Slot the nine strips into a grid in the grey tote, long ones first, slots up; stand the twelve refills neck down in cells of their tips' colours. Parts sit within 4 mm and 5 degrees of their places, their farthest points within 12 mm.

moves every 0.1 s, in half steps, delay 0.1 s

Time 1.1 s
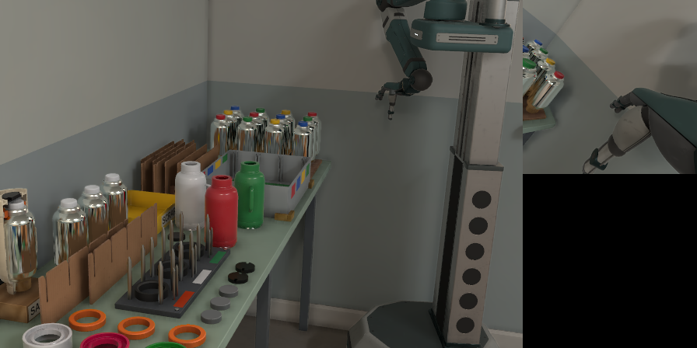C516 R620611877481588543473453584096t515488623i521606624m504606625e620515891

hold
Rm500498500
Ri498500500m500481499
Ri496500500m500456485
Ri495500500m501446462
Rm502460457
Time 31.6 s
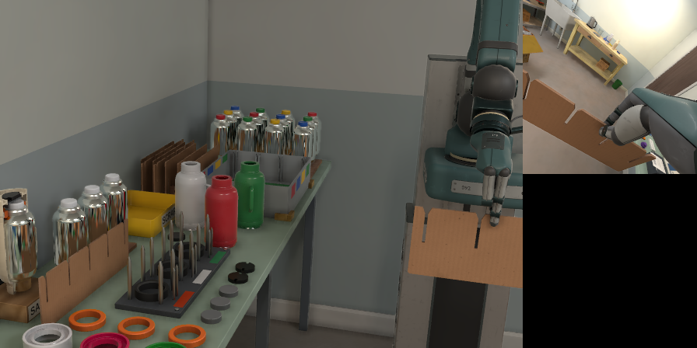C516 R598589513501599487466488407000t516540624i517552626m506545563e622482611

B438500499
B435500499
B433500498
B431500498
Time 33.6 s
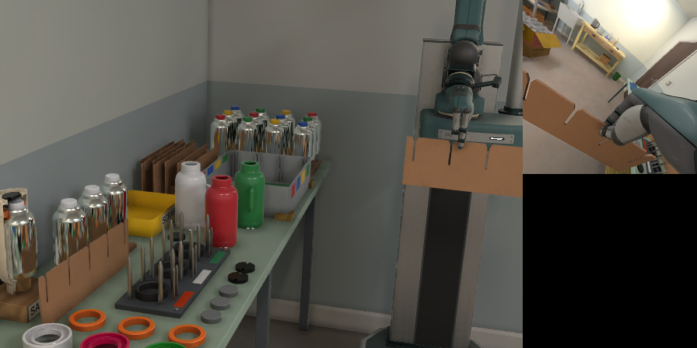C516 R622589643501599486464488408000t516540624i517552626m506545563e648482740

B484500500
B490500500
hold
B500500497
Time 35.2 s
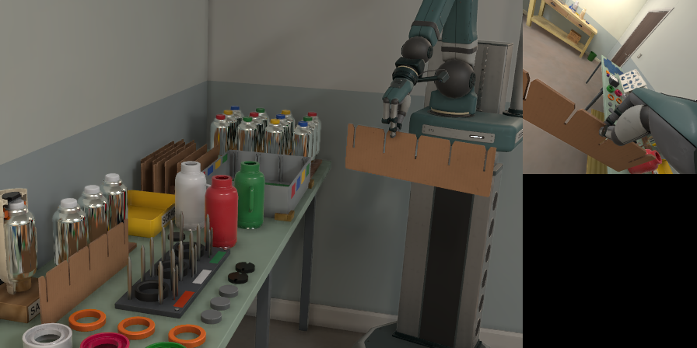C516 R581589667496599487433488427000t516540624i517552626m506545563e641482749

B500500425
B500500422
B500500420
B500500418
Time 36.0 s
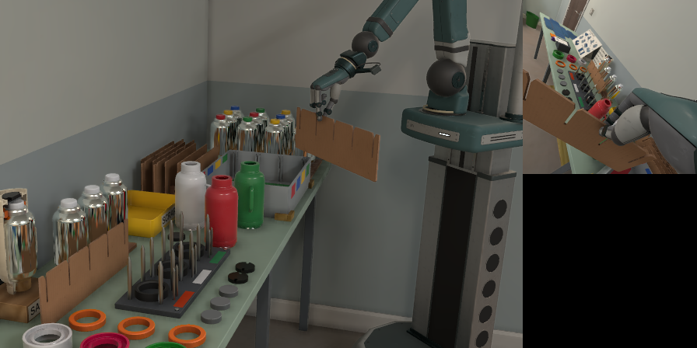C516 R542589715490599491406488468000t516540624i517552626m506545563e633482758

B500500418
B500500421
B500500423
B500500425
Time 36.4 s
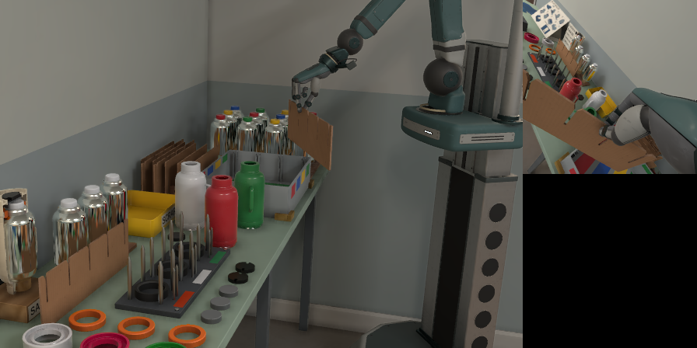C516 R532589744488599493401488492000t516540624i517552626m506545563e631482763

B500500428
B500500433
B500500437
B500500442
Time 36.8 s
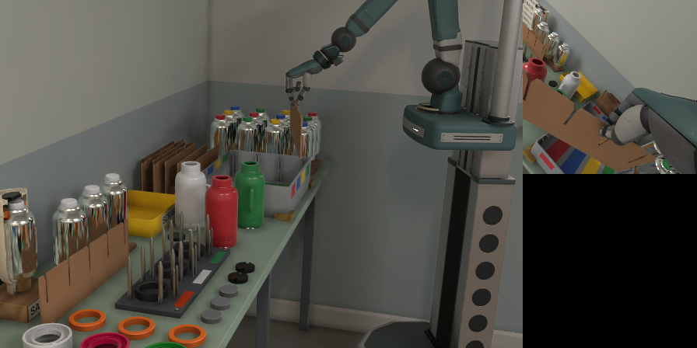C516 R529589770487599496402488513000t516540624i517552626m506545563e630482768

B500500447
R500500500 B500500452
B500500457
Rt505531484i507469482 B500500464
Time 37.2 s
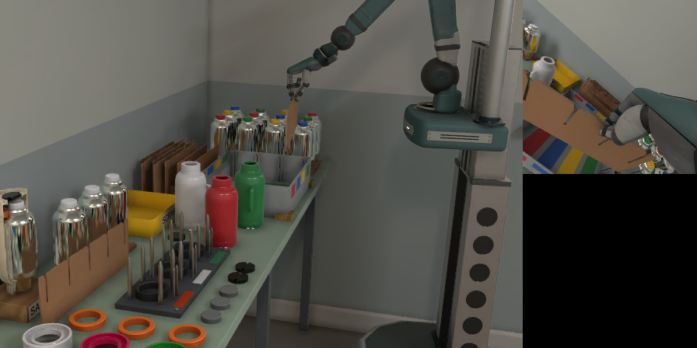C516 R531589789487599498405488527000t516540624i517552626m506545563e631482772

B500500471
B500500477
R499500498 B500500484
B500500491
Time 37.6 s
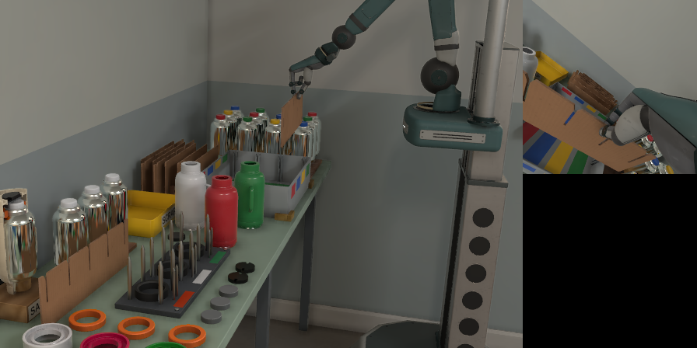C516 R533590798486599499407488534000t516540624i517552625m506545563e631482774

hold
hold
hold
hold
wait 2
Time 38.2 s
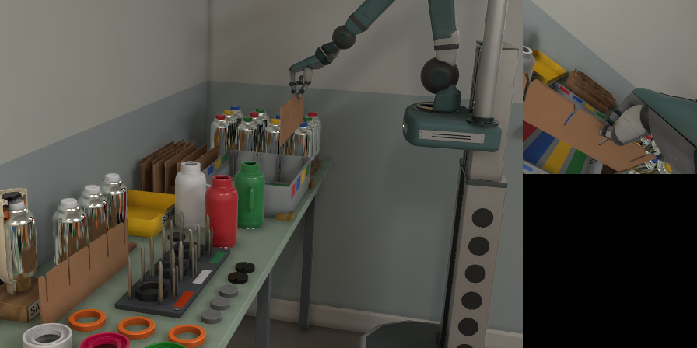C516 R533590798486599499407488535000t516540624i517552625m506545563e631482774

hold
R502500499
hold
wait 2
R501510504
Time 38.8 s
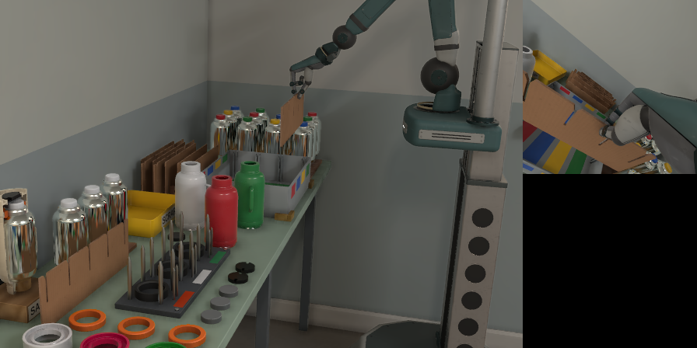C516 R533590798486599499407488535000t516540624i517552625m506545563e631482774

R504522505
R507538508503500501500
R510554509
R512566510503502501500
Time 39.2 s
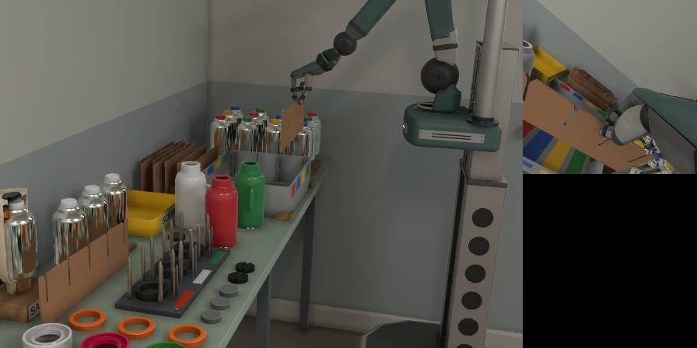C516 R535598800486599500407487535000t516540624i517552625m506545563e625483776

R513574512503502501500
R509572512
R507562506
R503544503
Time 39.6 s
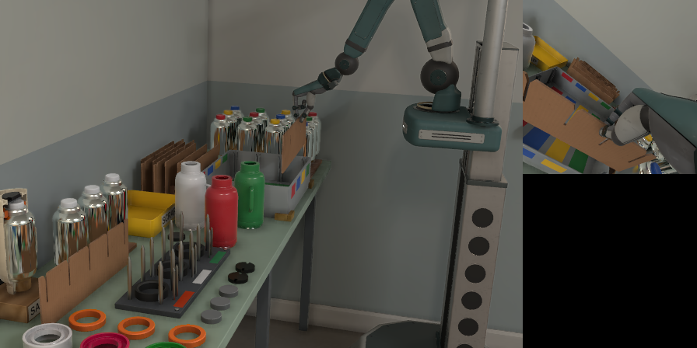C516 R537613802486599502408486536000t516540624i517552625m506545563e611487781

R503528501501500502500
R501514502
R500504500
hold
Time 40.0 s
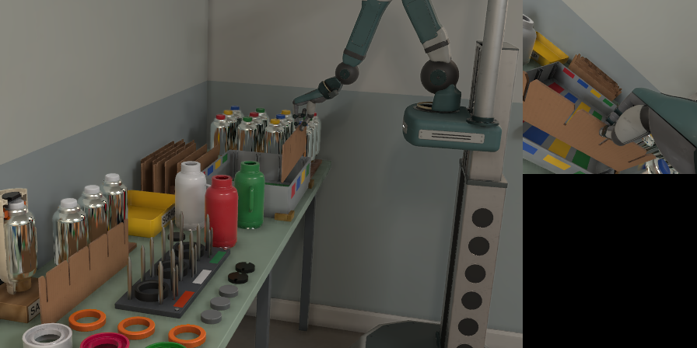C516 R537617802485599502408485536000t516540624i517552625m506545563e607489783

hold
hold
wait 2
R500510500
R498520501
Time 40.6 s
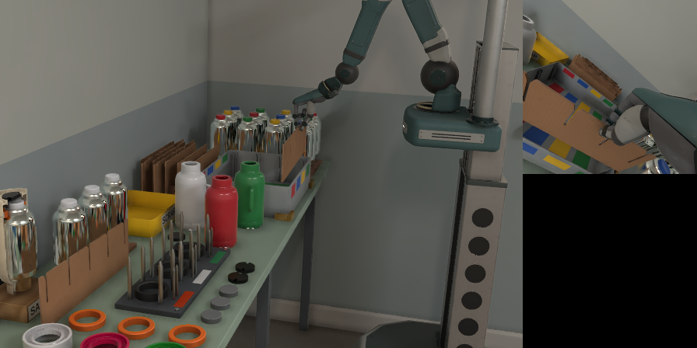C516 R537617802485599502408485536000t516540624i517552625m506545563e606489783

R498524501
R498528501
R500538500
R500550500
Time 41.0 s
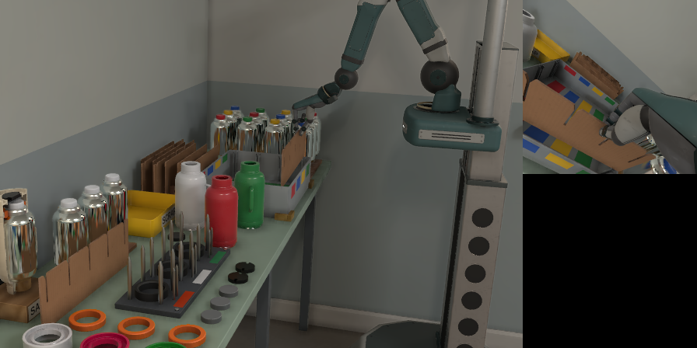C516 R536623802485599502408485536000t516540624i517552625m506545563e599493785

R501560502
R501564502
R501560502500500500500
R501554502
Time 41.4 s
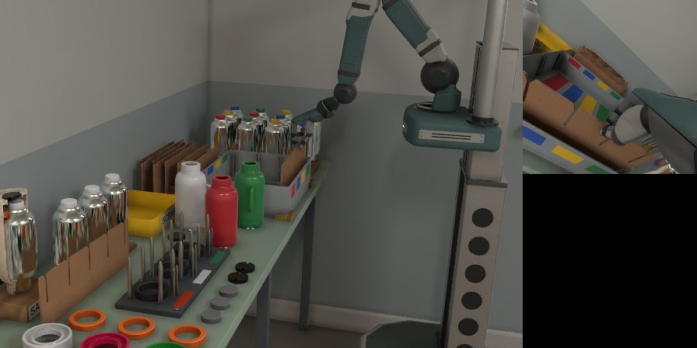C516 R537636802485599502408485536000t516540624i517552625m506545563e586503790

R503542501
R501530502
R501522502
R501518502502500499500
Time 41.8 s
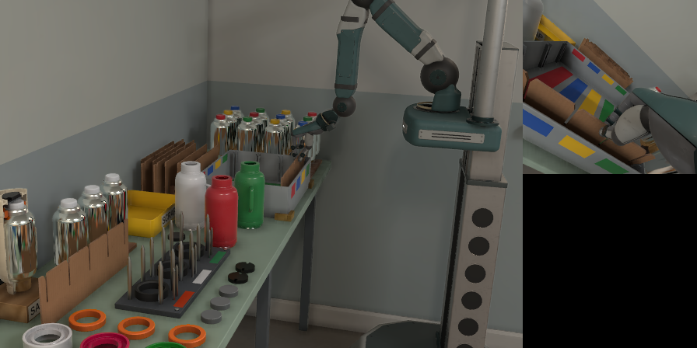C516 R537645803485599502408485536000t515540624i517552625m506545563e580510792

R501510502
R501504502500500500500
hold
hold
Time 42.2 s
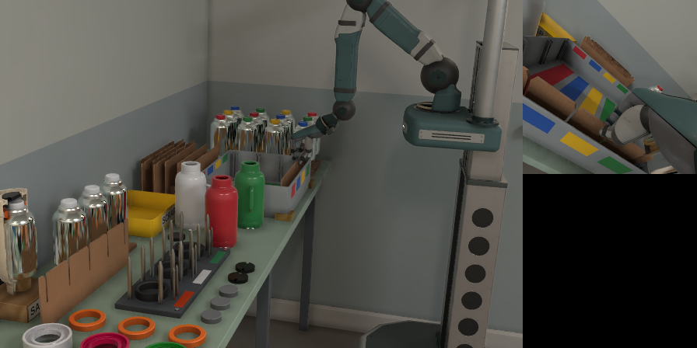C516 R537646803485599503408485536000t516540624i517552625m506545563e579511793

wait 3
Rt503516494i503484493
Rt499500500i500499500
Rt500498500i500502500
Rt500496500i500503500
Rt500490500i498513500m500499503
Rt500486500i498519498m500500506
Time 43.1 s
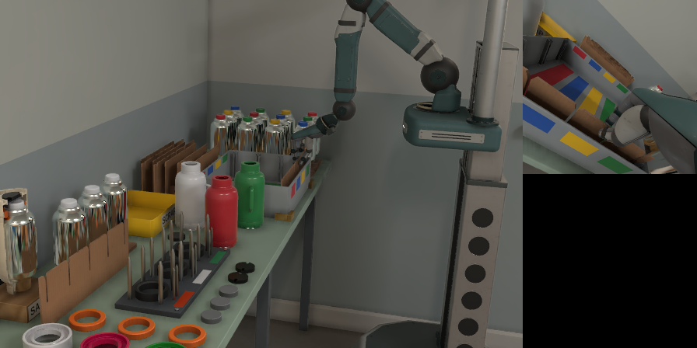C516 R537647803485599503408485536000t515536624i516554626m506545563e579511793

Rt500490500i499514498m500498505
Rt500496500i500505499m500500506
Rm500500505
Ri500498501
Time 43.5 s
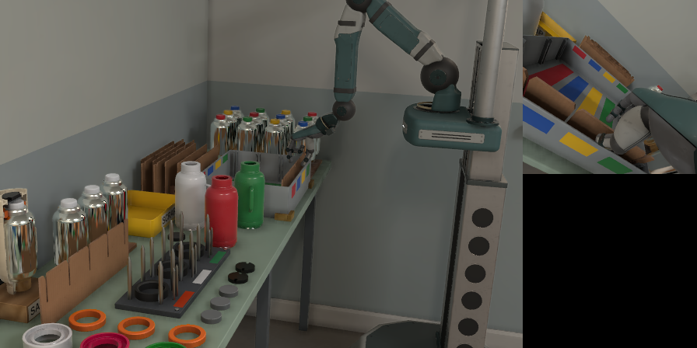C516 R537647803485599503408485536015t515527624i515569625m507543571e579511793

R500492500m500500502
R500480500t500499501i500499500
R500462500m500500501
R497444499t500501500
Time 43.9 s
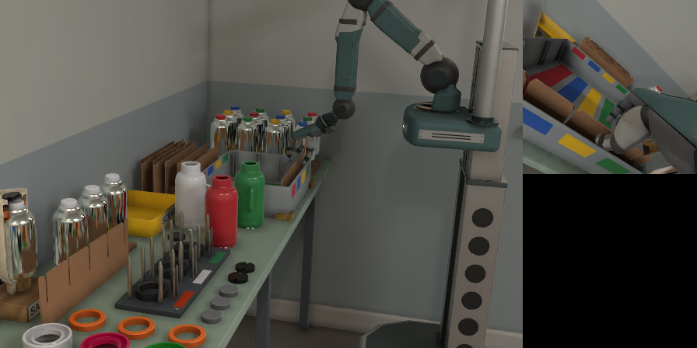C516 R537644803485599503408485536015t515525625i515568626m507543573e583507791

R486430497500498500500
R466422494499496498500
R449420489499494498500
R439420486497494499500
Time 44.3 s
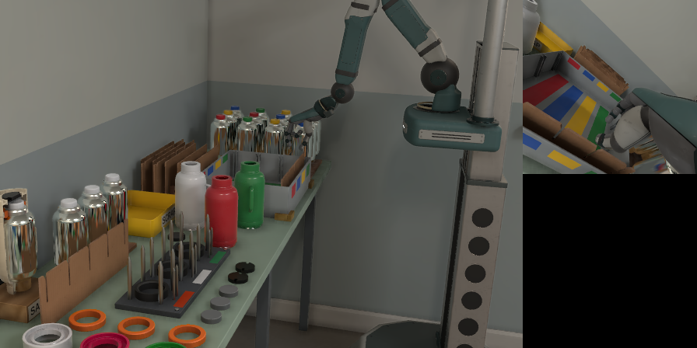C516 R532628802486599502407486534014t515527624i515568625m507543574e595495785

R437422487497494499500
R435422486500492500500
R435422486500492500500
R435422486499494498500
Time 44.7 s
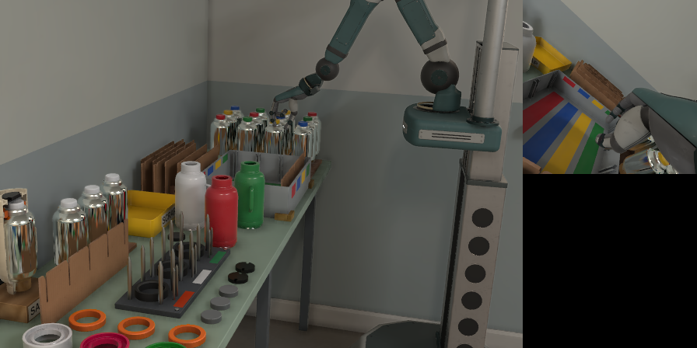C516 R518611799487599501405487529014t515527624i515568625m507543574e603490781

R439428486499494498500
R446436488500494500500
R458450490500496500500
R471464492
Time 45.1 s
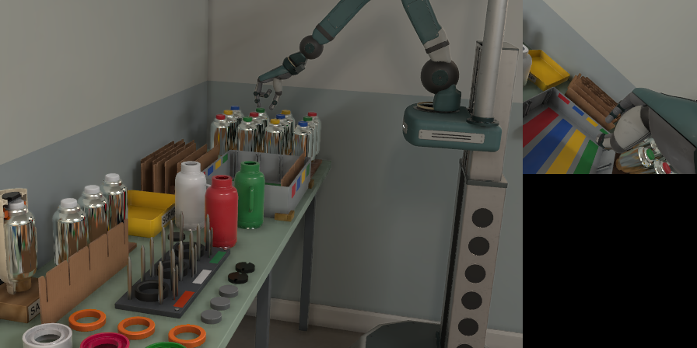C516 R505596797488599500404488525014t515527624i515568625m507543574e606489779

R483480496500498500500
R493492498
hold
hold
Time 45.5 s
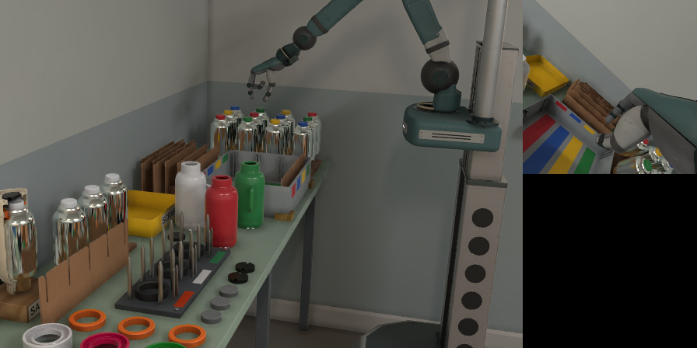C516 R502592796488599500404488524014t515527624i515568625m507543574e606489779

R499500498
B500500503
B500500509
B500500518
B500500525
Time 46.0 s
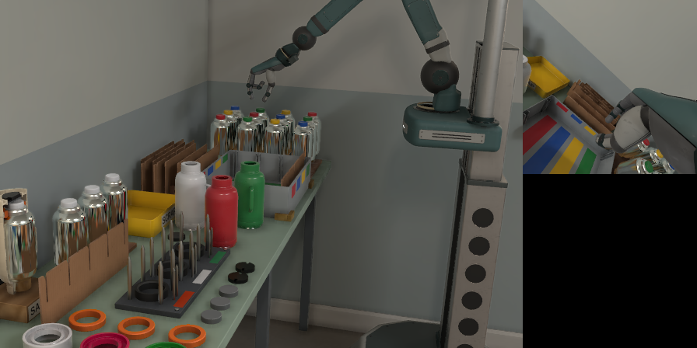C516 R502592793488599500403488522014t515527624i515568625m507543574e605489777

R501500497 B500500532
B500500538
B500500545
B500500550
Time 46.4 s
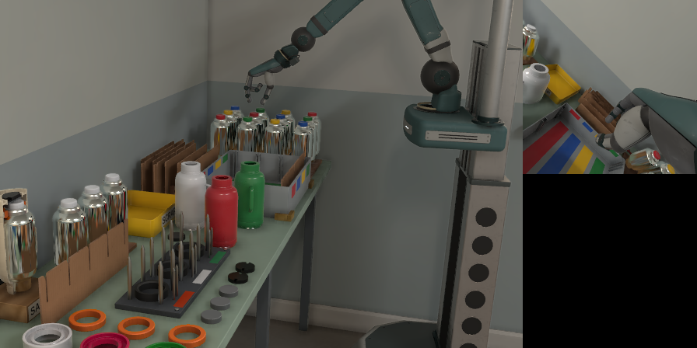C516 R500592777488599498401488512014t515527624i515568625m507543574e605489771

B500500556
B500500561
R499500498 B500500566
B500500570
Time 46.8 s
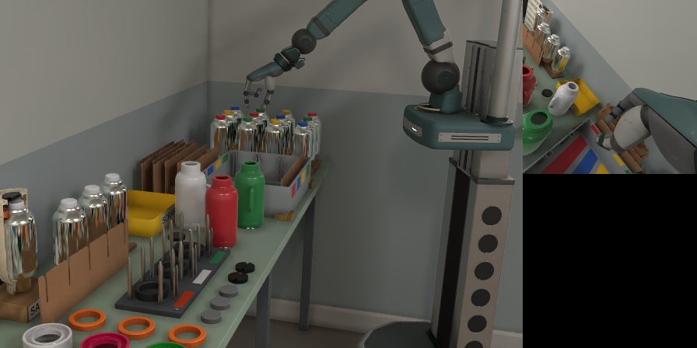C516 R501592749489599496401488494014t515527624i515568625m507543574e605489762

B500500573
B500500576
R502500499 B500500579
B500500581
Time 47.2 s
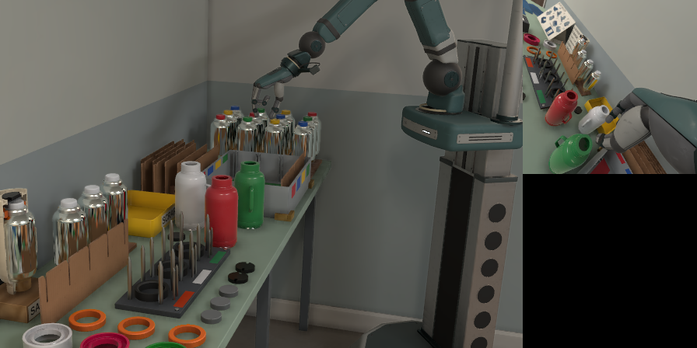C516 R509592715490599494405488472014t515527624i515568625m507543574e608489751

B500500583
B500500583
B500500583
B500500582
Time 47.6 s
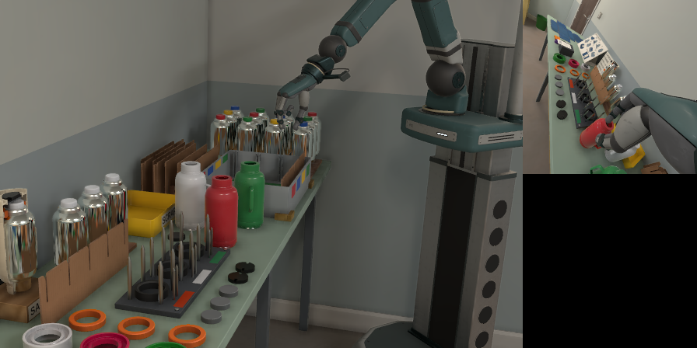C516 R528592680492599491415488448014t515527624i515568625m507543574e614489739

B500500581
B500500580
B500500577
B500500573
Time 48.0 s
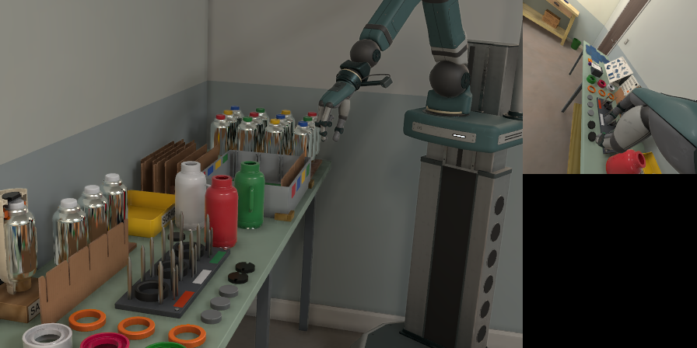C516 R553592651494599490430488429014t515527624i515568625m507543574e622489730

B500500570
B500500567
R500500500 B500500562
B500500556
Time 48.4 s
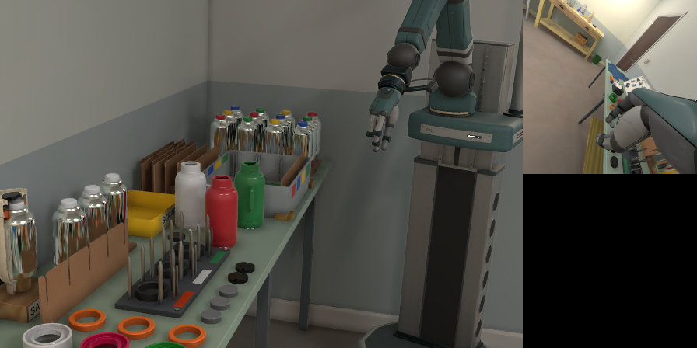C516 R580592632496599488447488416014t515527624i515568625m507543574e630489724

B500500550
B500500544
R500500500 B500500538
B500500532
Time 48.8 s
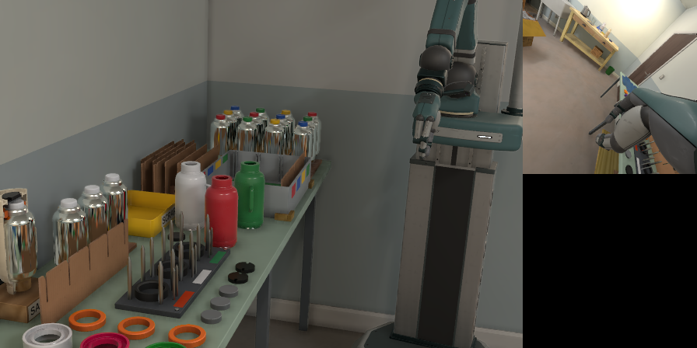C516 R601592623498599488460488409014t515527624i515568625m507543574e637489721

R498500501 B500500525
B500500518
R498500501 B500500511
hold
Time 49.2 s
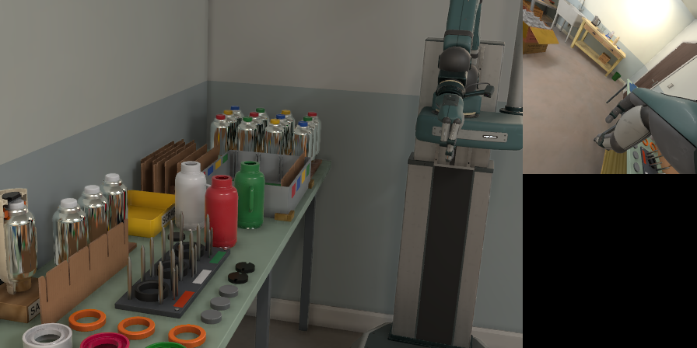C516 R611592620499599488466488407014t515527624i515568625m507543574e640489720

B503500500
B509500499
B515500499
B521500500
